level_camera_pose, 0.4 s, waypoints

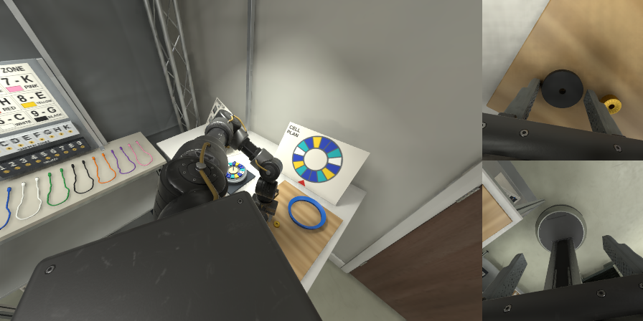R 268 387 -67, 0 100 0, 39 0 -92, 110. L 98 694 398, 0 100 0, 91 0 -40, 65. Base. Head 67 41. Camera 719, 0 66 75, 100 0 0
R567597233500600500539500408110 L525673349500600500591500460065 B500500500 E500500

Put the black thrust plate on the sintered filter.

L524672350500600500591500460050
